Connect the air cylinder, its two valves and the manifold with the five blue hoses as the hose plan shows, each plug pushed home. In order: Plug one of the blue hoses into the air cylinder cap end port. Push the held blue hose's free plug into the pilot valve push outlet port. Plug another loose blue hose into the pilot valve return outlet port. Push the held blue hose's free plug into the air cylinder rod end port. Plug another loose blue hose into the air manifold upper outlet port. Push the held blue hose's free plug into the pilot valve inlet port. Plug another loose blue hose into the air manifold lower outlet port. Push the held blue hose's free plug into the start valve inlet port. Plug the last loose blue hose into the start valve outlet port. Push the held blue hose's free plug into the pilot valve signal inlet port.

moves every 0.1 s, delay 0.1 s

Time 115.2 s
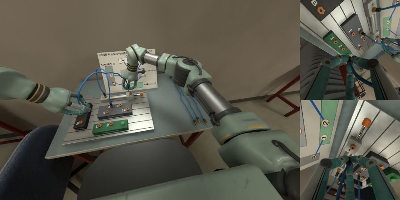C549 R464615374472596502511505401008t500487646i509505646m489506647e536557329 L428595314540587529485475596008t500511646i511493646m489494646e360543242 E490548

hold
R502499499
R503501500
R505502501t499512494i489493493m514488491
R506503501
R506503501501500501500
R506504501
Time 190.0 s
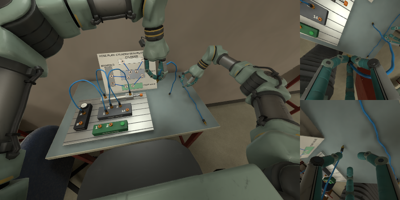C549 R562617386458591501552525418044t500470647i526515646m474515647e602562316 L509567338514599502541493591009t500511646i510494646m488493646e440514301 E490548

Li488510492
R497500498502500499500
R494503497505499499500
R489507495508497498500
R484512493512496496500
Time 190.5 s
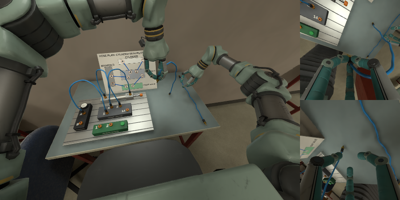C549 R561617386459591503552526419044t500470647i526515646m474515647e603563315 L509567338514599502541493591009t500512646i510495646m488493645e440514301 E490548

R479515492515494495500
R478517492517494495500
R477517492517494495500
R477517492517494495500
R478516492516494496500
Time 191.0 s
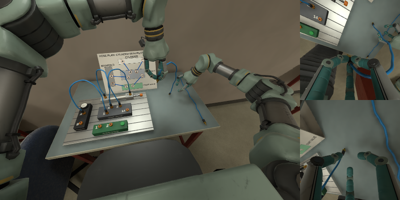C549 R554624384464591519560538430044t500470647i526515646m474515647e609568310 L509567338514599502541493591009t500512646i510495646m488493645e440515301 E490548

R481514493514495497500
R486510494510496498500
R491504497506498498500
R496501498503499499500
hold
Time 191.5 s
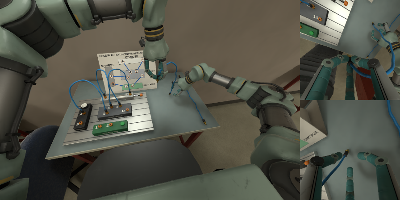C549 R547630382467588533567547442044t500470647i526515646m474515647e611573308 L509567338514599502541493591008t500512646i510495646m488493645e440515301 E490548

hold
hold
hold
R499498499 Li487508492m510508493
hold
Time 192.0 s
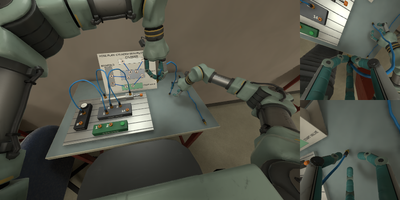C549 R546630382467588534567547443044t500470647i526515646m474515647e611573308 L509567338514599502541493591008t500512646i510495646m489493645e440515301 E490548

R498499499t500505500i496498500m504498500
R495503501499500500500t500503499i496498499m505497498
R491508503t500509497i489494496m512493495
R486515505498500499500t500502499i498499499m503498499
R483519507497500498500t500506499i493496498m507496498
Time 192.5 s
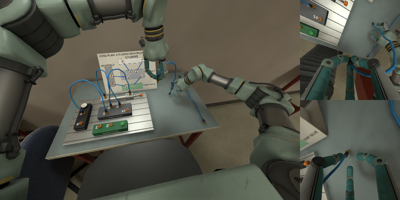C549 R545632383467588533567547442033t500475645i521512645m480511645e609574309 L509567338514599502541493591008t500512646i510495646m488493645e440515301 E490548

R483518506497500498500t500496502i504502503m496503503
R486514505t500503499i496497499m503498499
R492507502499501500500t500497501i504502502m494503502
Rt500498501i503502501
hold
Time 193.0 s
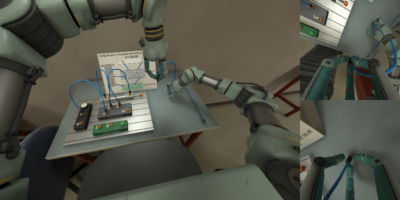C549 R539639385468590530568544441026t500477645i518510645m482510645e602577313 L509567338514599502541493591008t500512646i510495646m488493645e440514301 E490548

Rt500503501i497498501m503499501
Rt500504500i496498500m504498500
Rt500505500i496498500m504498500
Rt500505500i495497500m505497500
Rt500505500
